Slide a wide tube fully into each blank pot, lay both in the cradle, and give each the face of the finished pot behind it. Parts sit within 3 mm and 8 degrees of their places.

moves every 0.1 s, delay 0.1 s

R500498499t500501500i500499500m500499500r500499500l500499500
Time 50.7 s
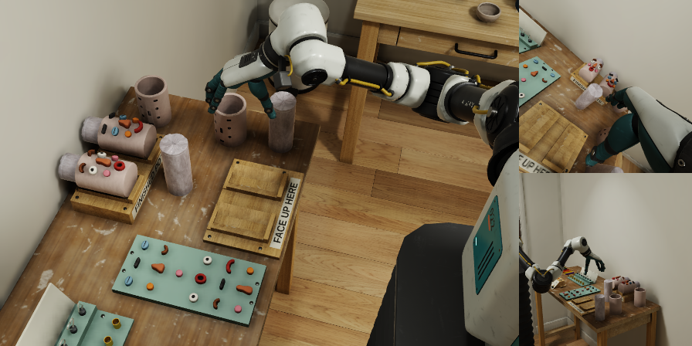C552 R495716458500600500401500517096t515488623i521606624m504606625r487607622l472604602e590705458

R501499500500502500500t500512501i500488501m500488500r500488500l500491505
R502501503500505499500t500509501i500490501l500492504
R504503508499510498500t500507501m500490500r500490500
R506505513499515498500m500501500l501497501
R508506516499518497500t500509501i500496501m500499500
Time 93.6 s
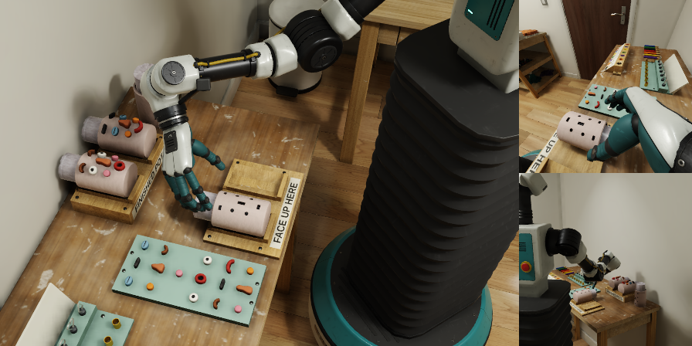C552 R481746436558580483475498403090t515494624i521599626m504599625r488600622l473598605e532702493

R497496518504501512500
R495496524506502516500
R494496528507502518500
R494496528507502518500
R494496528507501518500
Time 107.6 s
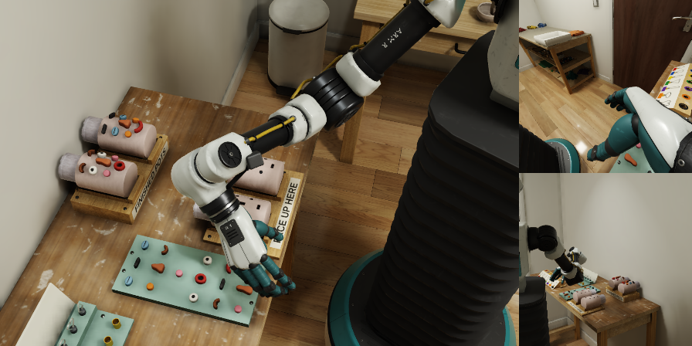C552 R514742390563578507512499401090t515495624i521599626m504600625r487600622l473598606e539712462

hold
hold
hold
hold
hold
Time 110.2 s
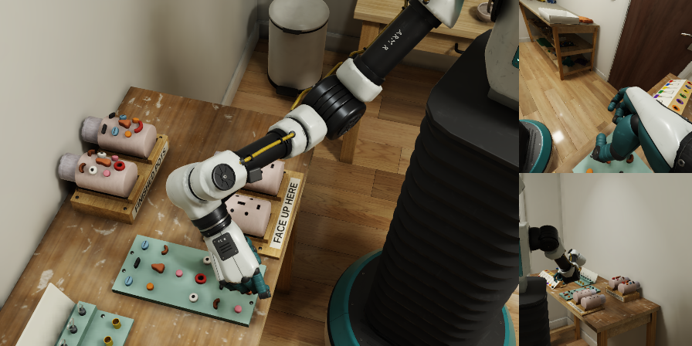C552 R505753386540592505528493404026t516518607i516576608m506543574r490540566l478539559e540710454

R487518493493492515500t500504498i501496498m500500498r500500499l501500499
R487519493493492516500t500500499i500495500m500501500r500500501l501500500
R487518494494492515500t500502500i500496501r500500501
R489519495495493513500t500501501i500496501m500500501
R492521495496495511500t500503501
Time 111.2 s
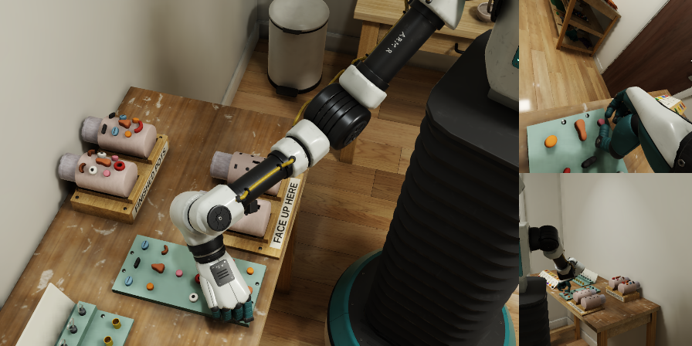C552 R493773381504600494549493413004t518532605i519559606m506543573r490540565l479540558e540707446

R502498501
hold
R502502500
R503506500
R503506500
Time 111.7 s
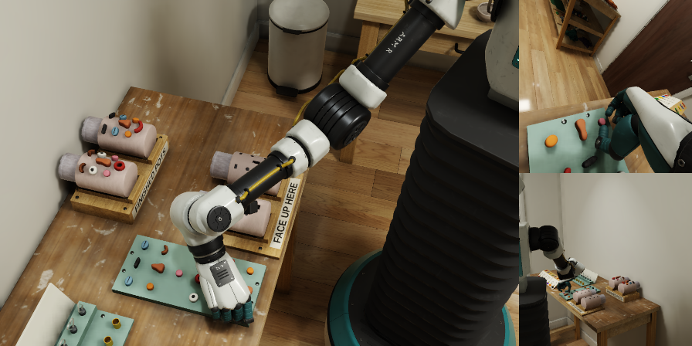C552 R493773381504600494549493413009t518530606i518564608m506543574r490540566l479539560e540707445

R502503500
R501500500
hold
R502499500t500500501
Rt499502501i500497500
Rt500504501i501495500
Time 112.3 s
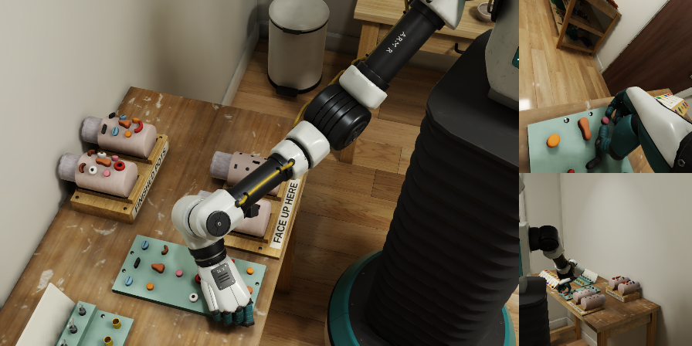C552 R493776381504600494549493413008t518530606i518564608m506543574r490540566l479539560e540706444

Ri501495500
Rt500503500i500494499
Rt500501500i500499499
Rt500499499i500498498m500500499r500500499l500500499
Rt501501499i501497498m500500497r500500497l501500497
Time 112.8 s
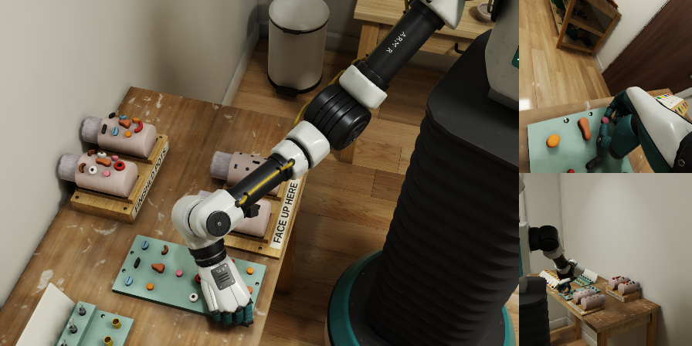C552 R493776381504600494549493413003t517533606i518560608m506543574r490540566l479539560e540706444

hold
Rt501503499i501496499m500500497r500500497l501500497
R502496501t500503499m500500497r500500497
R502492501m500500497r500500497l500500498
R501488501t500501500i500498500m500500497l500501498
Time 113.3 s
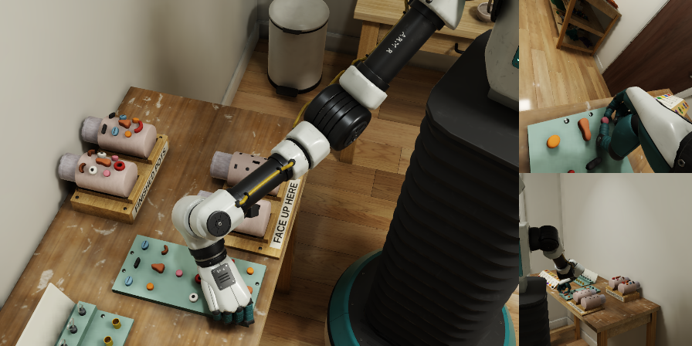C552 R493775381504600494549493413002t518534606i519558608m506543569r490540561l479539556e540707445

R501486502i500498499m500501498r500501498
R502481510497500501500
R503474521495500502500r500501500
R505470534492500502500m500500501l500500501
R506468542490500502500
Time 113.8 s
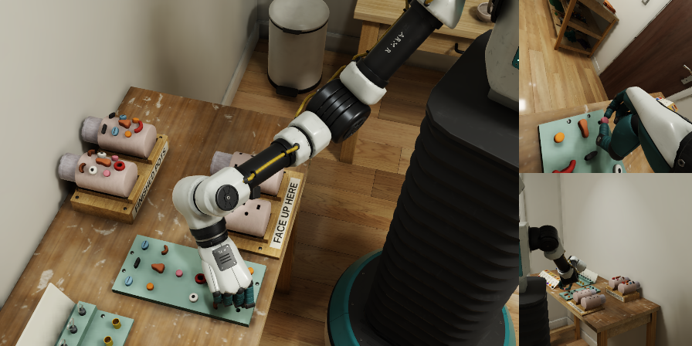C552 R493766386501599489549490413003t518534606i518559608m506544567r490541560l479540554e542712454

R507470548489500503500i500497499
R508473550488499503500t499503499i500496499
R509478551487499503500m500500499r500501499l500500499
R508483552487499503500t500504498i501495498m500500498r500501498l500501498
R508488549487500502500
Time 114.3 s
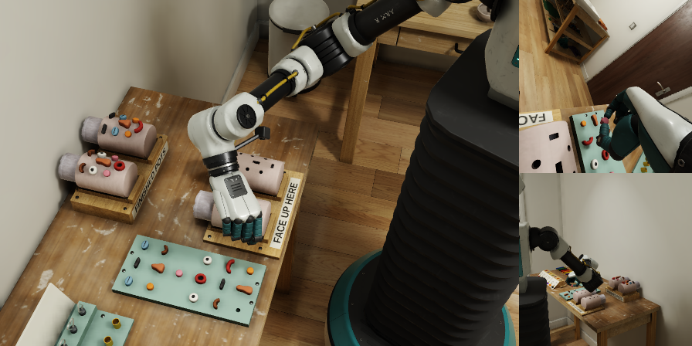C552 R497753411496595469551475417002t517534606i518558608m506544567r490542560l478540554e540711497

R507494543489500502500m500501498
R506499538490500502500r499500499
R505502534491500502500
R503506530492500502500
R502509523493500502500t500503499i500496498
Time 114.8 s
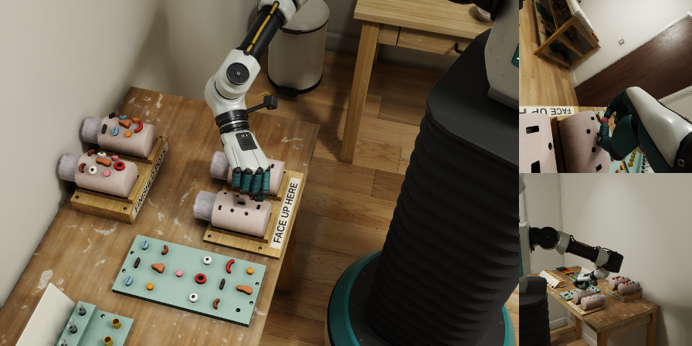C552 R500751432491587452552463423002t517534606i518558608m506545565r490542558l478541553e533681525

R501510510t500502499i500497498m500499501r500500501
R500507500m500499502l501499501
R501503496r500500502
Rm500500502l501499501
hold
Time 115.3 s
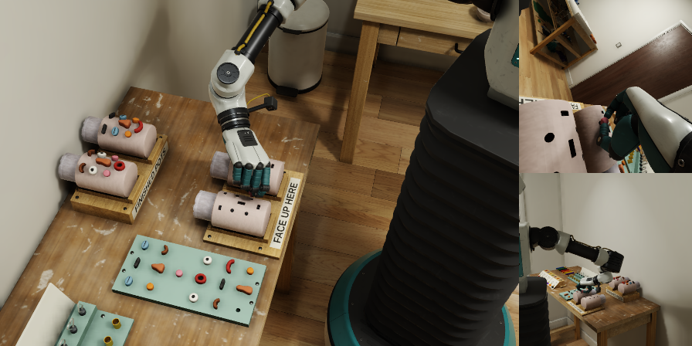C552 R500756436490585448552460425002t517534606i518558608m506544566r490542559l479540554e534680527

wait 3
R500498499
hold
hold
R500501498499500500500
R500503496
R500503496
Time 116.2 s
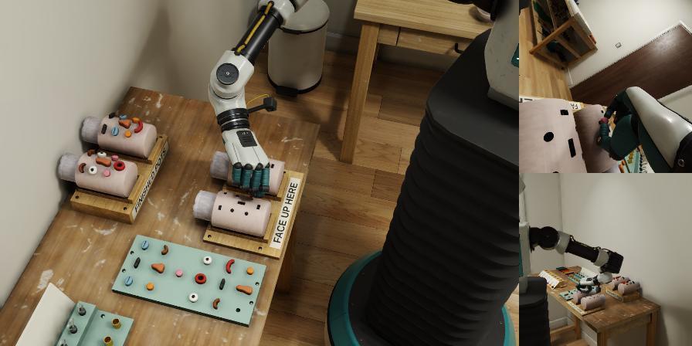C552 R499756435490584447552459425002t517534606i518558608m506544567r490542560l479540554e534681526

R500502497
R500501498
hold
hold
hold
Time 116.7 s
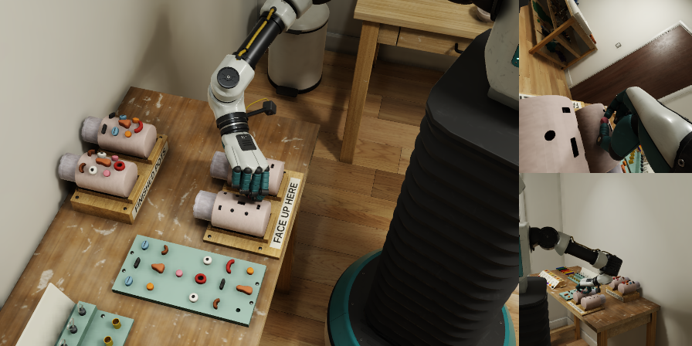C552 R499757434490584447552459425002t517534606i518558608m506544567r490542560l479540554e535685525

R501499499
R501500498i500497499
Rt500501500i500499500
Rt500499500i500501500
Rt500496501i500503499
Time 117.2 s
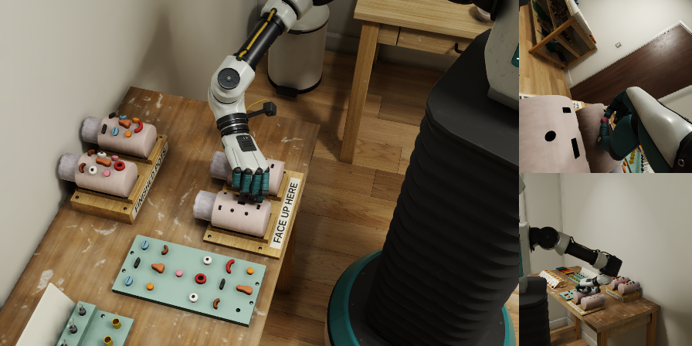C552 R499758434490584447552459425003t517533606i518559609m506544567r490542560l479540554e536686525

Rt500496500i500504499
hold
Rt500500499i499503500m500500501r500500501l500500501
Rt500501500m500500504r500499503l500500502
Rm500500505r500498503
R501495502m500500504r500498503l500500502
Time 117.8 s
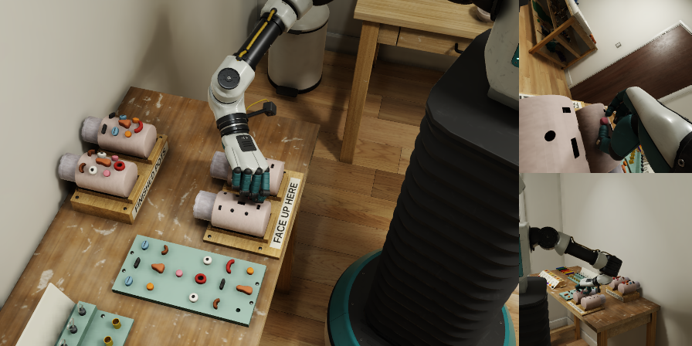C552 R499758434490584447552459425009t517530606i518564608m506544569r490541561l478540555e536686525

R501491504i500499500r500500502
R501488505m500500502r500500502l500500502
R498486504500501499500t500495500i500504500r500500502
R485486501501506498500r500500502
R472488497502512498500l501500501
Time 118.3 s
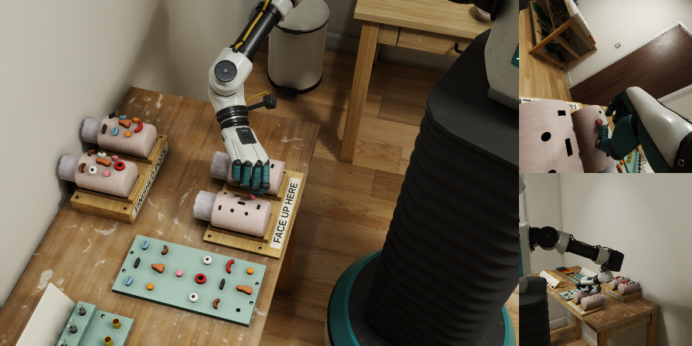C552 R499754436490584447552459425010t518529607i518565608m506544574r490540565l478540558e532678527

R461491493503516497500
R454494490504518496500l501499501
R452496489505519496500
R452496488505519496500
R454496487504520497500
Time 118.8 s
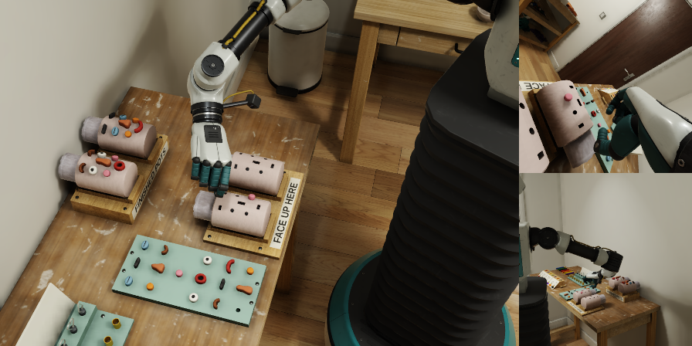C552 R481750434483587454530461413015t518526607i518568608m506544574r490540566l479539559e531682523

R459497487504520497500
R469500486505519497500
R479503484505519496500
R487504482505519497500
R490504481505519497500
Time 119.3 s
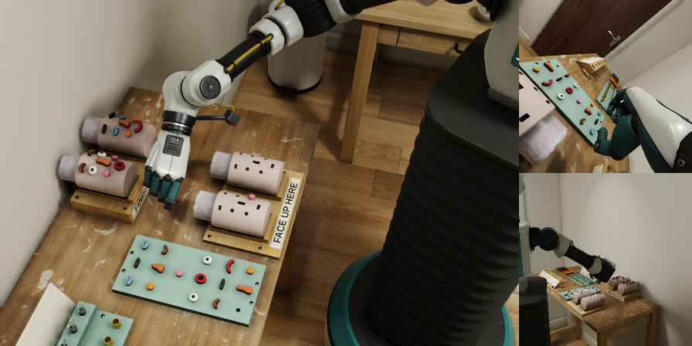C552 R458750428477593470492468406015t518526607i518568608m506544574r490540566l479539560e533697510

R491505481504520497500
R492506482504520497500
R495506481505519497500
R500507480505519496500
R510511479505519496500
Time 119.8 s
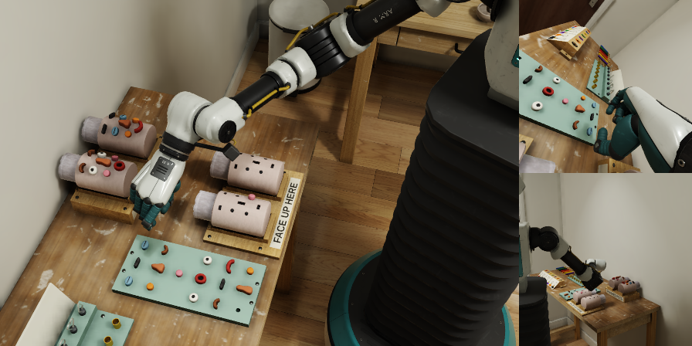C552 R453754419476596486459477412015t518526607i518568608m506544574r490540566l479539560e539711493

R521513477505519497500
R528514476505519497500
R529514476505519497500
R528514477505519496500
R528515478504519496500
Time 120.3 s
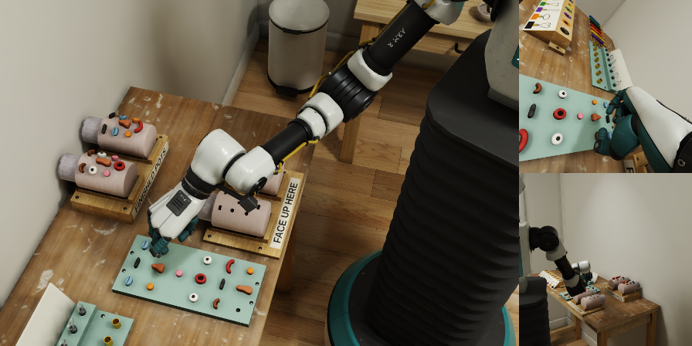C552 R463761407481598501430487430015t518526607i518568608m506544574r490540566l479539560e551721473

R525517479504516497500
R519518484504512498500
R512516490502508499500
R506512497
R502507501
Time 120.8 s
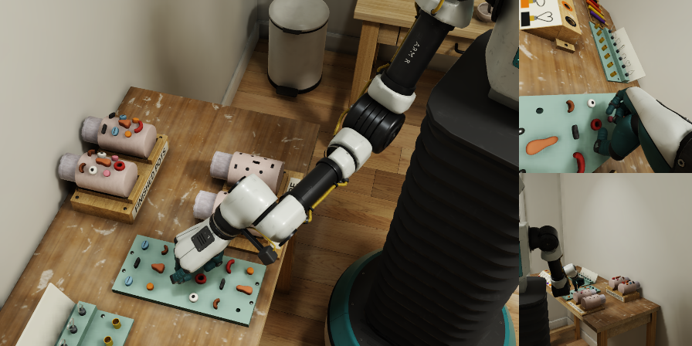C552 R474771398488599511414495450015t518526607i518568608m506544574r490540566l479539560e561724457

R501501501
hold
hold
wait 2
R501498501
hold
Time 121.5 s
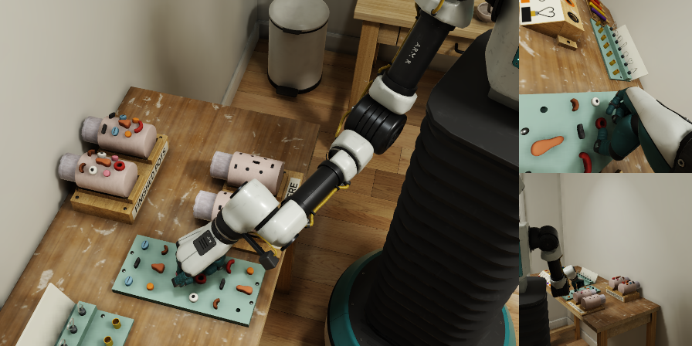C552 R474773398488599511413495450015t518526607i518568608m506544574r490540566l479539560e562724457

hold
hold
R502503501
R502507501
R502507501
R501503500
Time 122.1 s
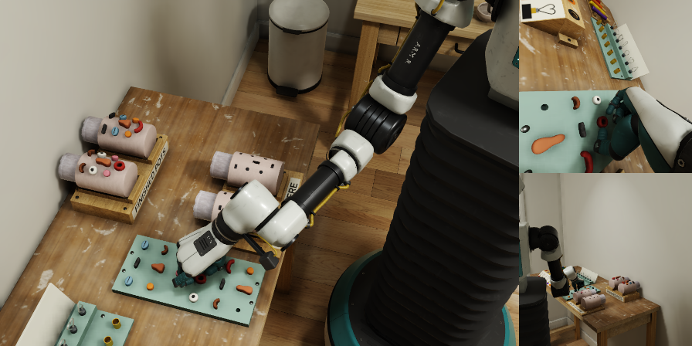C552 R474774399488599511413495450015t518526607i518568608m506544574r490540566l479539560e562724457

hold
hold
Rt500505500i500495500
hold
Ri500495500
Ri500495500
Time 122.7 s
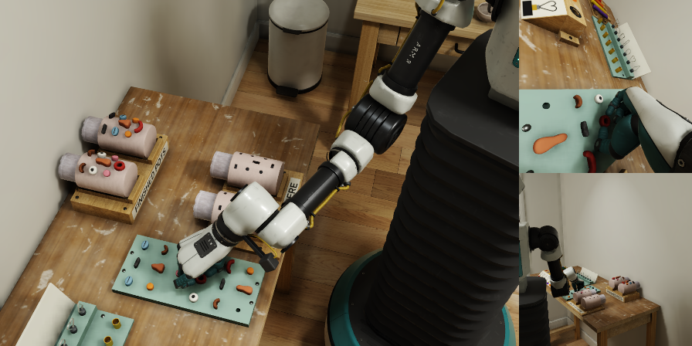C552 R474775399488599511413495450010t517529606i518565608m506544574r490540566l479539560e562724457

Rt500498499i500498499
Rt500501499i501497498m500500497r500500497l500500498
hold
Rt501504499i501497499m500500497r500500497l501500497
R501498500i500496499m500500497r500500497
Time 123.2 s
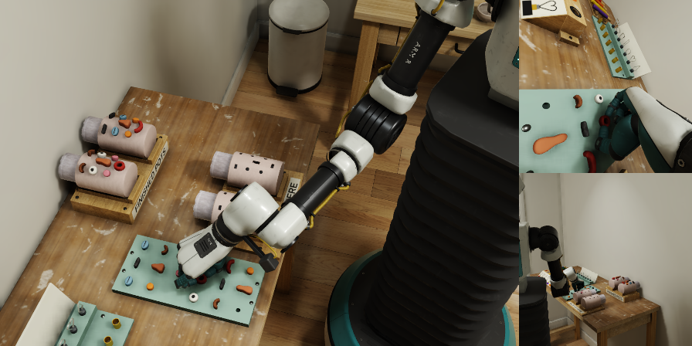C552 R474776399488599511413495450009t517529606i518563607m506544572r490540564l479539558e562724457

R501495500t500503499m500500497r500500497l501501498
R501491500m500500497r500500497l500500498
R501487501m500500497r500500497l500500498
R503485503
R509480511500501500500m500500497r500501498l500501498
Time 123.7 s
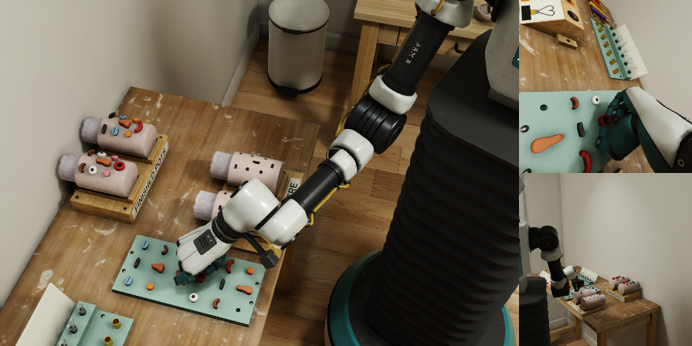C552 R474772399488599511413495450008t518530606i518563608m506544567r490540560l479539554e562724457

R515474520
R521471529500501500500
R526472535500502499500i501495498m500501500r500502499l500501499
R530473537
R533475536
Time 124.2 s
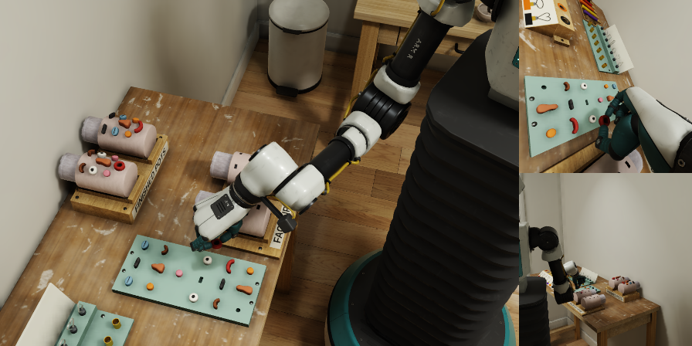C552 R484759413489599511412495453008t518530606i518563608m506544564r490541558l478541552e567728470

R536479534501499499500
R537483531501499498500
R532490526501499498500
R524498519
R513505510
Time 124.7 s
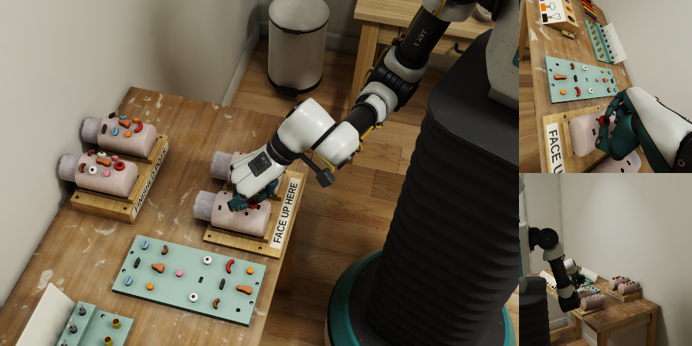C552 R501752429490599512413497451008t518530606i518563608m506545565r490542557l478541552e576729491

R505507502
R500505499
R500502499
hold
hold
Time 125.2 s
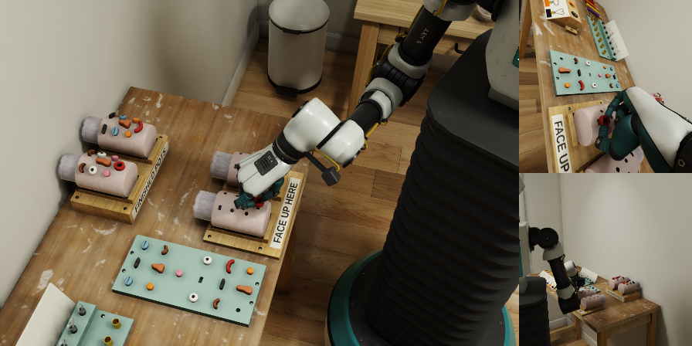C552 R503754431491599512413498451008t518530606i518563608m506545565r490542557l478541552e579729494

hold
hold
R500499498
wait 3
R501500499500499500500
R501501499
R501503499
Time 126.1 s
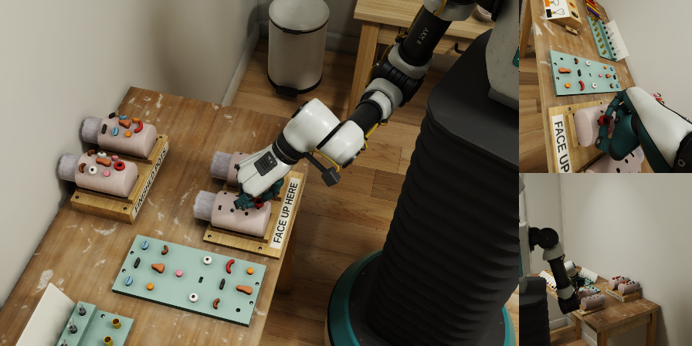C552 R503754430491599512413498451008t518530606i518563608m506545565r490542557l478541552e579729494

R500504499
R501503500
R501501500
R501500499
hold
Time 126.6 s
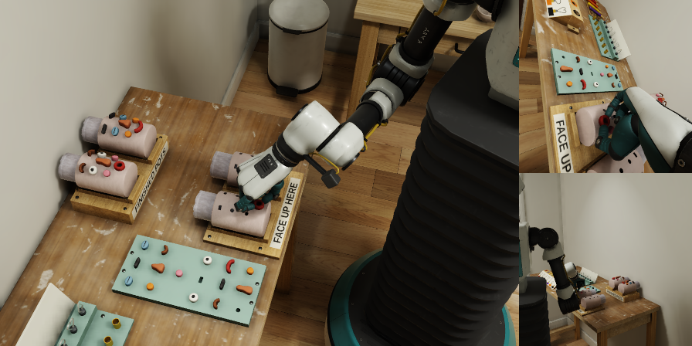C552 R503756430491599512413498451008t518530606i518563608m506545565r490542557l478541552e580729494

hold
R500499499
R500499499500499499500
R500500499
R500500499500500500500
hold
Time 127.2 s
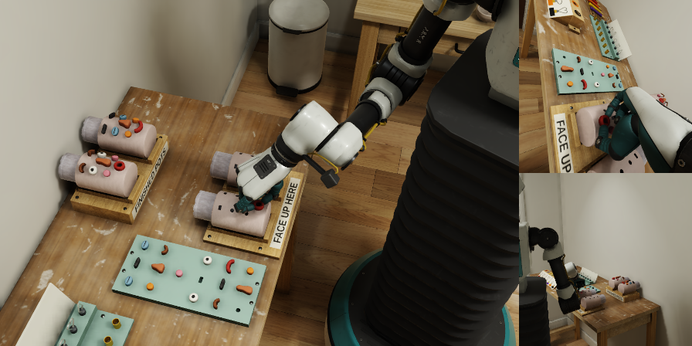C552 R503757430491599512413498450008t518530606i518562608m506545565r490542557l478541552e579729495

R500500499t500502499i501497499
Rt500501500i500499500
R500499499t500499500i500501500
Rt500496501i500503500
Rt500496500i500504500
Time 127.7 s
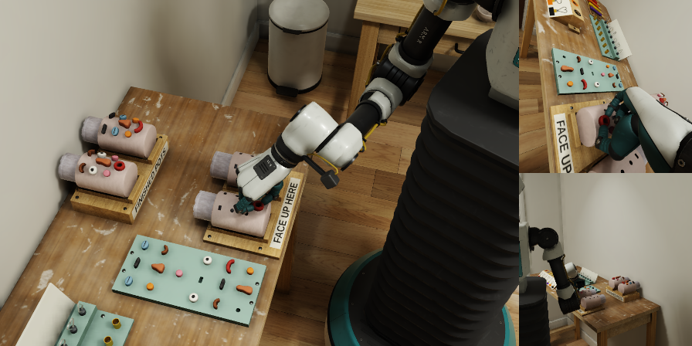C552 R503757430491599511413498450009t518530607i518563608m506545565r490542557l478541552e579729495

Ri499503500
Rm500499503r500500502l500499502
Rm500499505r500499504l500500503
R501498499m500499507l500499503
R501494499m500500506
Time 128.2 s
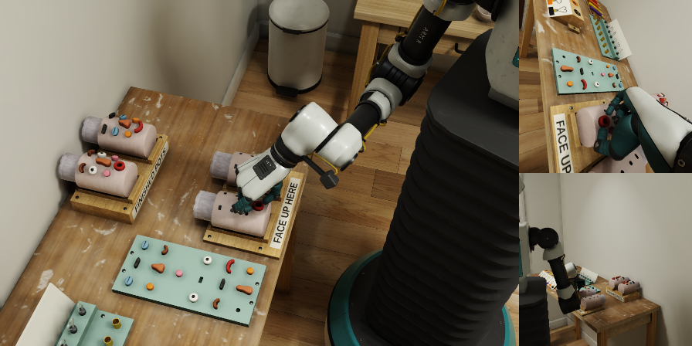C552 R502757430491599512413498450014t518526607i517567608m506544568r490542559l478541554e579729495

R500490499r500500502l501498503
R498487498m500500502l501499503
R495486497500502500500t500506500i501494500r500499504l501500504
R482489492498506500500
R467494487495510500500
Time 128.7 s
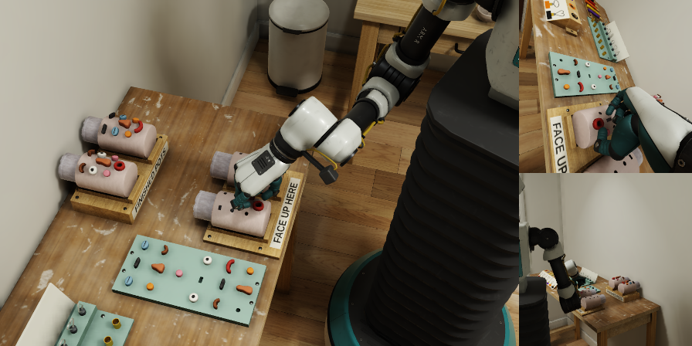C552 R501753430491599511413498451012t518527607i517566608m506543574r490541564l479539558e577728494

R455501483494512500500
R449506481493514500500
R448509481492515500500
R450510481492515500500t500500499i500497499m500500499l500500499
R451514482493515500500t500501500i500499500m500500501l500499500
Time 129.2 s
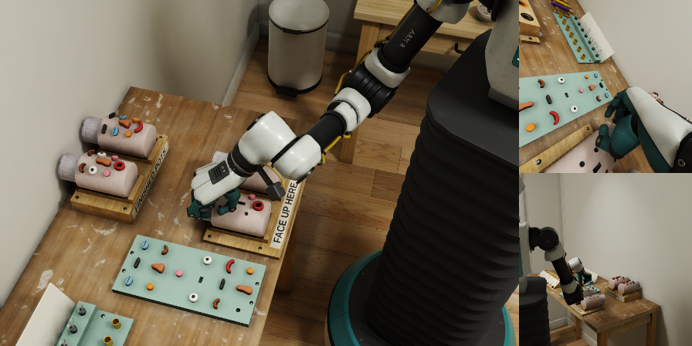C552 R478754421494600502404495472005t518532607i518561608m506543574r490540566l479539560e561726482

R451517482493515501500t500501499i500498499m500501500
R454518483493514501500t500501500i500501500m500500501
R456518483493513501500
R462518486494511501500
R470519488496509501500l500501500
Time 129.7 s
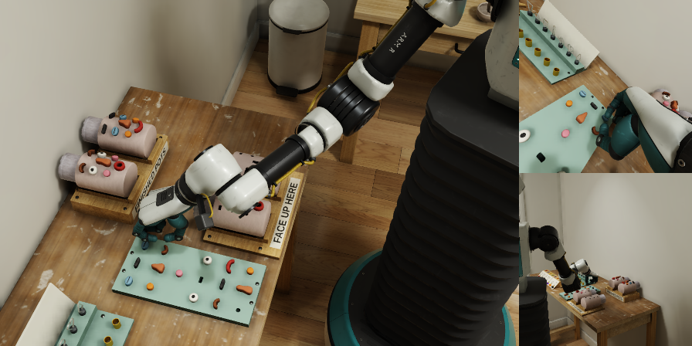C552 R453763412494599491400493498004t518533606i518561608m506543574r490540566l479538560e547718463

R478518491497507501500
R489515494498504501500
R497511498
R502506500
R502500500
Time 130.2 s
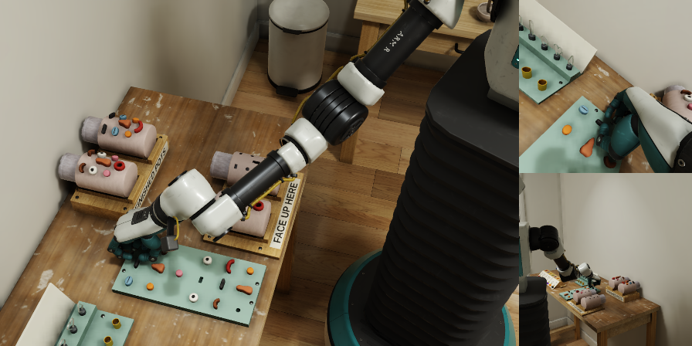C552 R442773408492599487401493509004t518533606i518561608m506543574r490540566l479539560e540709450

hold
R501498500500500500500
hold
hold
hold
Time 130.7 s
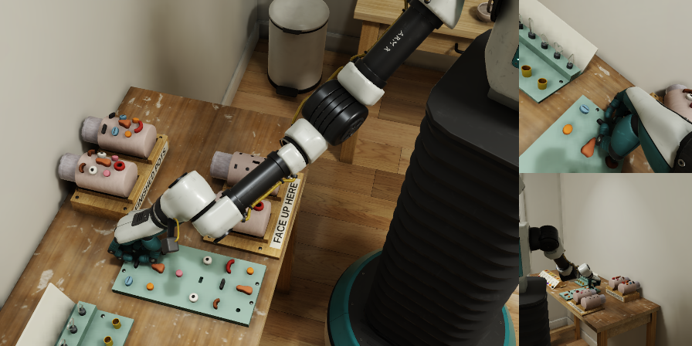C552 R442773408492599487401493509004t518533606i518561608m506543574r490540566l479539560e540708449

hold
R503497502
hold
R502497502
hold
hold
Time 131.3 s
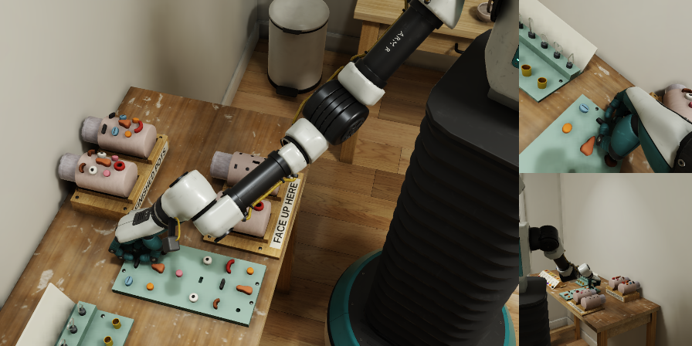C552 R442773408492599487401493509004t518533606i518561608m506543574r490540566l479539560e540709450

hold
R502502500
R502506501
R502506501
R501503500
hold
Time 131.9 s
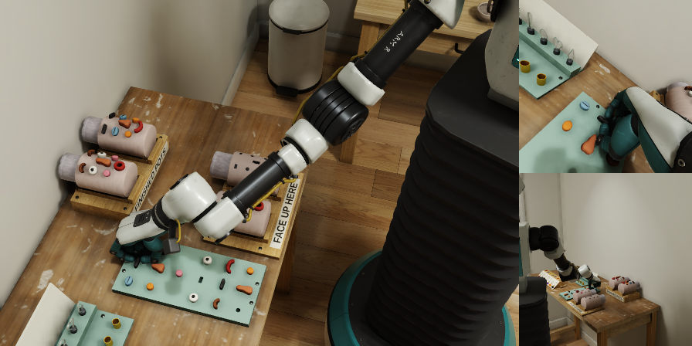C552 R442775409492599487401493509004t518533606i518561608m506543574r490540566l479539560e540708449

hold
hold
Rt500504501i501495500
hold
Ri500495500
Rt500499500
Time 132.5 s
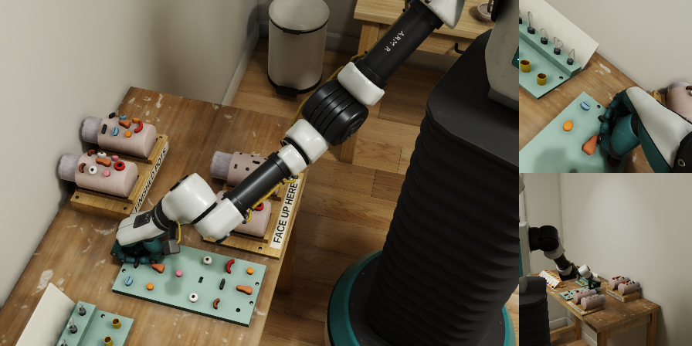C552 R442776408492599487401493509000t518537606i519557608m506543574r490540566l479539560e540708449

Rt500499499i500498499m500500499l500500499
Rt501501498i501497497m500500497r500500497l500500497
Rt500501499m500500497
Rt500503500i500496499m500500497r500500497l501500497
R502496501i500497500m500500497r500500497l501501498
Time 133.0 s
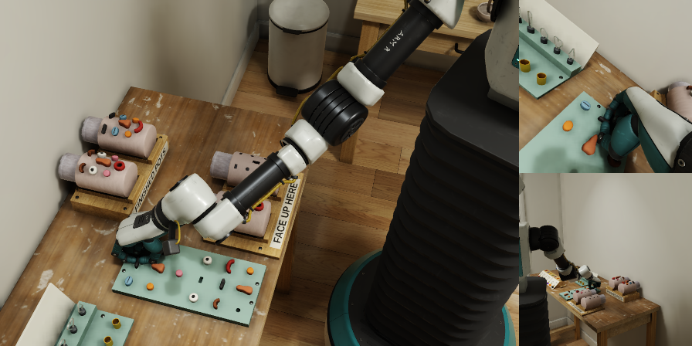C552 R442776408492599487401493509000t518536605i519555607m506543572r490540563l478539557e540708449

R502493501m500500497l501501498
R502489501t500503498i501496498m500500497r500500497l500500498
R502486501t500504498m500500497l500500498
R507482505502501500500
R515477513504502499500m500501498r499501499l500501498
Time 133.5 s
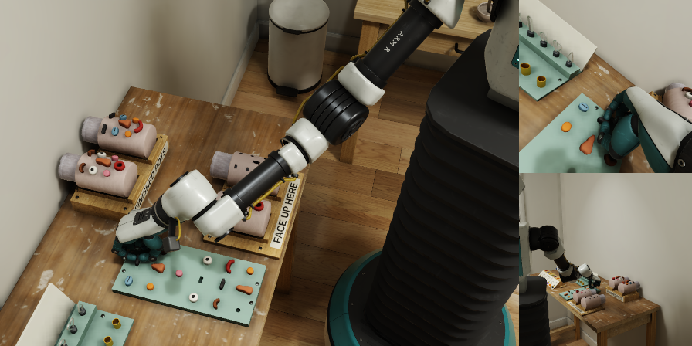C552 R443773409492599487401493509000t517537606i519555608m507543567r491540559l479540554e541710451

R525473522507503499500
R532473529509503498500
R536473532510504498500m500500499r500501499
R535474532510504498500
R536476533511504497500
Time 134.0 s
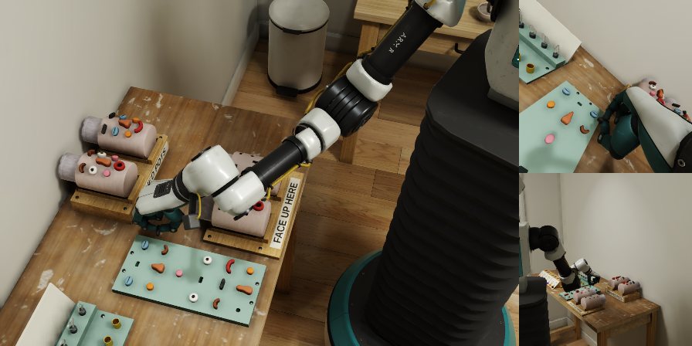C552 R455761421494600499401494514000t517537606i519555608m507544565r490541558l479541552e549719465

R537480534511504497500
R538486534512504497500
R539492535512504497500
R539495536512505497500
R539497536512505497500
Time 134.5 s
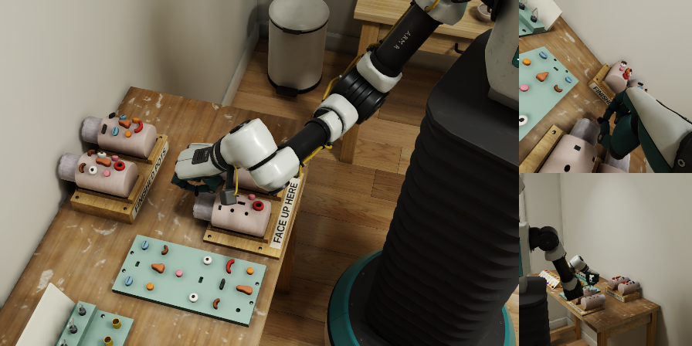C552 R474752439498598519402495519000t517537606i519555608m507544564r490541558l479541552e557724479

R536500534511504497500
R529504529509503498500
R520507521506502499500
R510508512503501499500
R504507505
